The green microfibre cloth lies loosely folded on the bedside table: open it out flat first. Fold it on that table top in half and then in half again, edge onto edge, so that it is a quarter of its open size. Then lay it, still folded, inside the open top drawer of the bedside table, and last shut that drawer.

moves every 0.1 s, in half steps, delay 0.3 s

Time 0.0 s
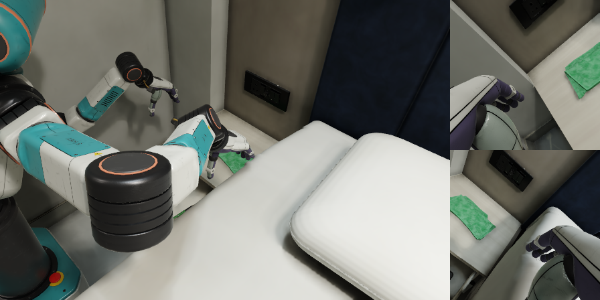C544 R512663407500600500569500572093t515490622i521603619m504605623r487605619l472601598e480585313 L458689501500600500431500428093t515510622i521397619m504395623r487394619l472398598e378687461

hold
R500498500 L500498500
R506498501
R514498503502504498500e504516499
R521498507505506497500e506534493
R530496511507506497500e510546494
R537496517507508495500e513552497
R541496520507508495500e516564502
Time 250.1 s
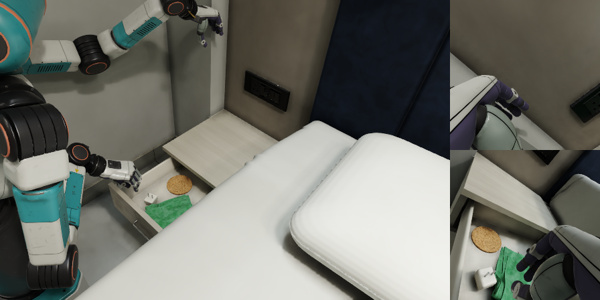C544 R433724438518598506594481527009t515536622i521563623m504558623r487558620l472562608e412692346 L500633526517597519434525430060t515490622i521415623m504415623r487414620l473413605e405637496

R474502478l500499500e476486478
R488500489i500501500l500499500e482492488
R497500497i500499500e493498496
Ri500496499
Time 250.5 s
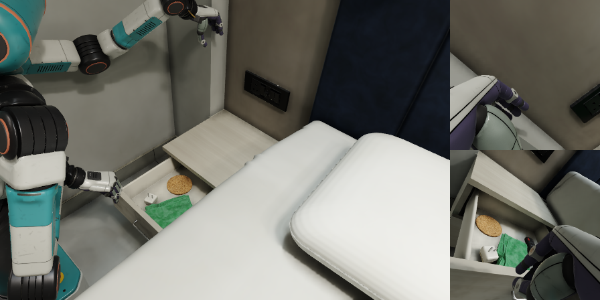C544 R422726428520598506594479527000t515541622i521558622m504552623r487552620l473555607e407688337 L500633525517597519434526430060t515490622i521415623m504415623r487414620l473413605e405637496

Ri500497500
R500500500i500496499
R500510500t500505498i500499500m500498499
R500522500t501509496i499497499m500497499
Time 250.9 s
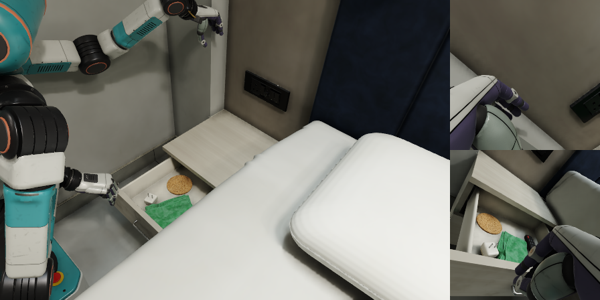C544 R420726427519598506594480527000t515543622i521555621m504552623r487552620l472554607e404687336 L500633526517597519434526430060t515490622i521415623m504415623r487414620l473413605e405638496

R500540500500500498500t501513494i499495498m500496498
R500556500t500504498i500498499m500499499
R500564500
R502564500e512506511
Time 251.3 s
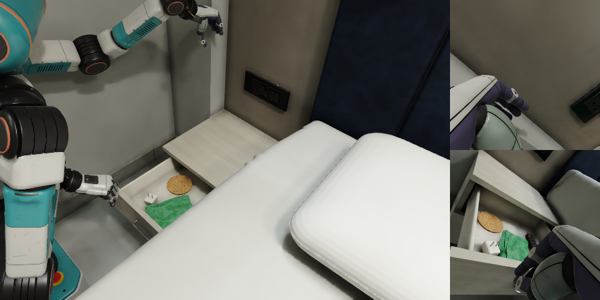C544 R420728427519598506594480527000t515544622i521555621m504551623r487552620l472554607e405687336 L500633526517597519434526430060t515490622i521415623m504415623r487414620l473413605e405638496

R508554508500500498500i500498500e515508516
R515542516501500496500
R524526528501500494500
R535510537504500491500
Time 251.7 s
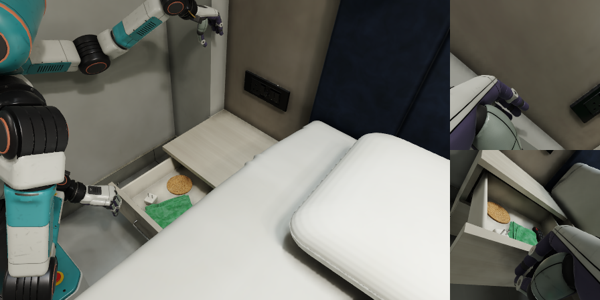C544 R421742427520598506594479527000t515545621i521555621m504551622r487552620l472554607e406688337 L500633526517597519434526430060t515490622i521415623m504415623r487414620l473413605e405637496

R543500545505500489500
R550498552502498490500
R549498554502498490500e524516547 L500500500
R547498554503498488500e526514547
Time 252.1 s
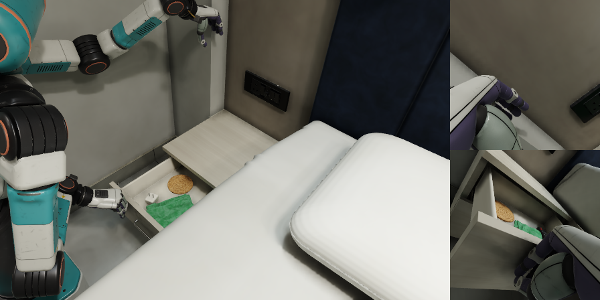C544 R426749433527596508592472526000t515544622i521553621m504548621r487552620l472554607e408691344 L500633525517597519434526430060t515490622i521415623m504415623r487414620l473413605e405637496

R547496556503498488500
R549494556502498490500
R549494556502498490500
R547494556503498488500i500503501
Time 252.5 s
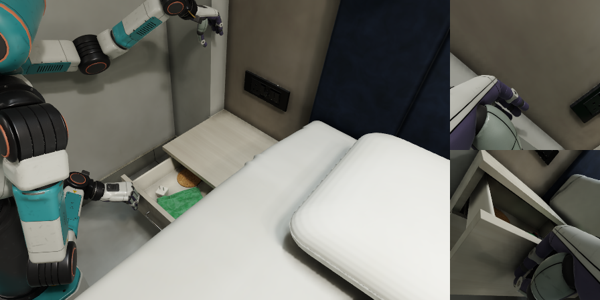C544 R436749443535593511589463525000t515543622i521552620m504548621r487552620l472554607e413694353 L500633525518597519434526430060t515490622i521415623m504415623r487414620l473413605e405637496

R547494556503498486500t501506498
R547494556505498487500t501506498
R547494556505500487500t501506498i501505501
R547494556505500487500t501506498e528502556
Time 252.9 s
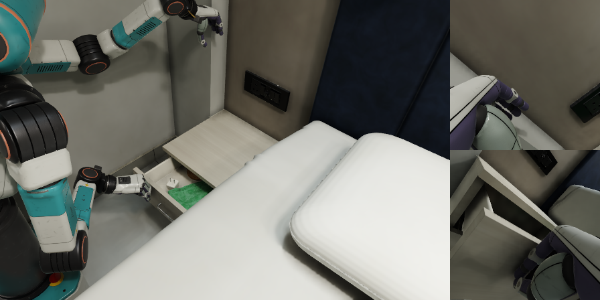C544 R445749453543590512586455525000t514542622i521550619m504549622r487552620l472554607e416695362 L500633525518597519434526430060t515490622i521415623m504415623r487414620l473413605e405637496

R547494556505498487500i501507502
R547494556505498487500t501506498i501508502
R543494553505498487500i501508502
R540494550505500489500i502509502
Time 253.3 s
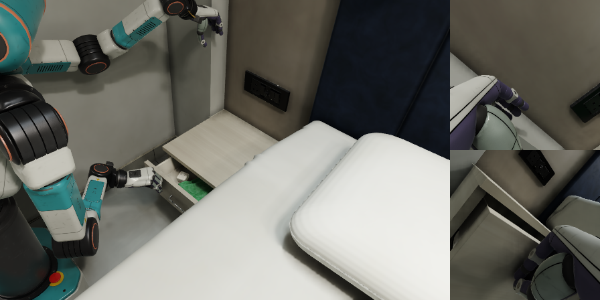C544 R453749461550585514582448524000t514540623i520548619m504550622r487552620l472554607e419696370 L500633525517597519434526430060t515490622i521415623m504415623r487414620l473413605e405638496

R531494542504500493500
R525494534503500495500
R522494530503500495500t501506498
R520494527t501505498
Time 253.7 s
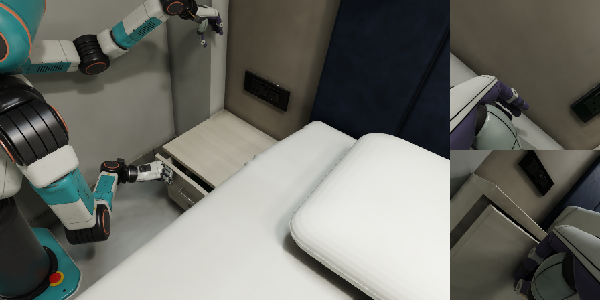C544 R463749471558579516576439522000t513540623i521546617m504550622r487552620l472554607e424695382 L500633525517597519434526430060t515490622i521415623m504415623r487414620l473413605e405638496

R519494527503498497500i502511504
R519494525
R514494522
R510494519
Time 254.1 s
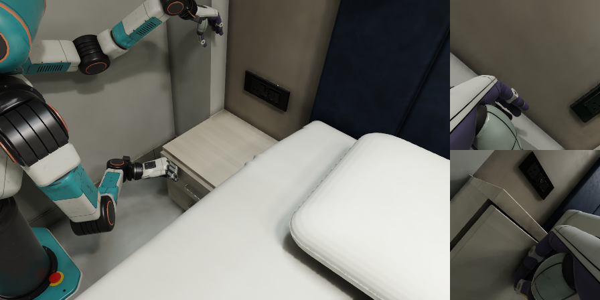C544 R467749475561578517575437522000t512540622i521545616m504550622r487552620l472554607e425694386 L500633525517597519434526430060t515490622i521415623m504415623r487414620l473413605e405638496

Ri502512504
hold
hold
R499490504t501502499i503514505m500502501r500502500l499502500
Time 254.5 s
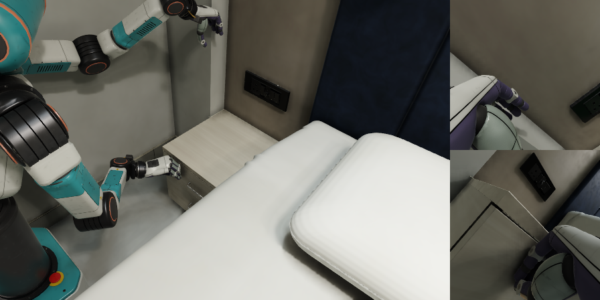C544 R469749477561577518574436522000t512540622i521545616m504550622r487552620l472554607e426694388 L500633525517597519434526430060t515490622i521415623m504415623r487414620l473413605e405638496

R491486496t501491501i503521507m500507501r500510501l498510501
R478484481t500479501i502525506m500519502r500519501l498517501
R467484466t501477501i501525505m500520501r500521500l500516501
R459484456i499522502m500514500l501513500
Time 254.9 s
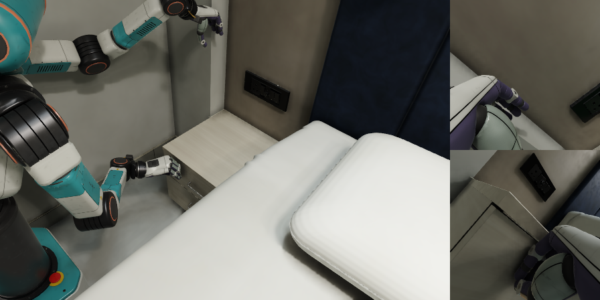C544 R468749477561577518574436522000t513540622i521547616m504550622r487552620l472554607e426694388 L500633526517597519434526430060t515490622i521415623m504415623r487414620l473413605e405638496

R456482451t501494499i499509501m500509499l501509499
R457482453i499502500l501505499
R460484458e488502460
R470490469t501501500i499498500l501501500 L500498500
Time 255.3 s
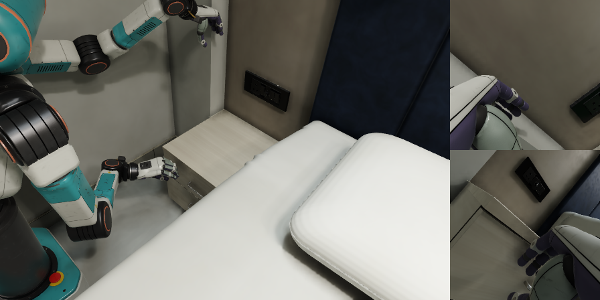C544 R460745469561577518574436522041t514518623i523577623m504571624r487574620l471573608e422696376 L500633526517597519433525430060t515490622i521415623m504415623r487414620l473413605e405638496

R482494480i499499500
R492496490
Ri500499500
R500498500t500501500i500499500
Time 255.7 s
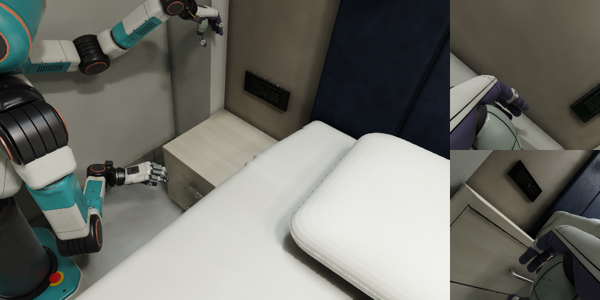C544 R453743461561577519574436522042t514519622i522577623m504575623r487576620l472577607e420696369 L500633526517597519434525430060t515490622i521415623m504415623r487414620l473413605e405637496

hold
Ri500499500
hold
hold
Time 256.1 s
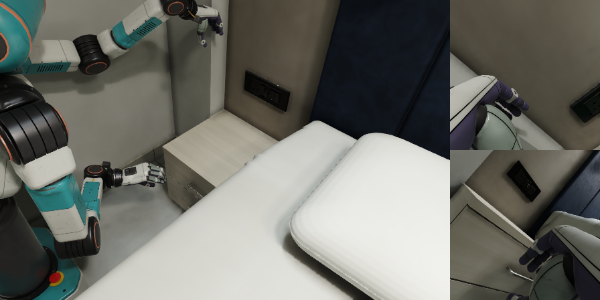C544 R452742461561577518574436522041t515520622i521576623m504575623r487576620l472577607e419696369 L500633526517597519434526430060t515490622i521415623m504415623r487414620l473413605e405637496

hold
hold
hold
hold
